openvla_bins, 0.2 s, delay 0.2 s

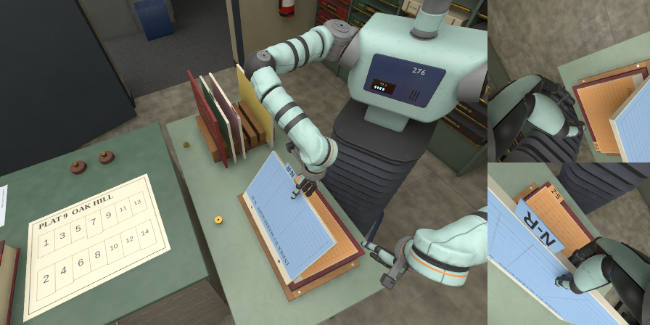R 162 103 792, -52 72 46, 75 13 64, 5, tips 13 30 105, 18 47 105, 5 48 105. L 298 205 605, -43 -8 90, -69 -61 -38, 30, tips 12 -18 104, 17 -60 105, 3 -60 105. Base. Camera 1736, -9 -62 -78

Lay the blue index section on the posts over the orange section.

142 131 141 117 110 144 0 128 128 128 128 128 128 128 128 128 128 128 128 128 128 128 93 128 128 128 128 128 128 128 128 128 128 128 128
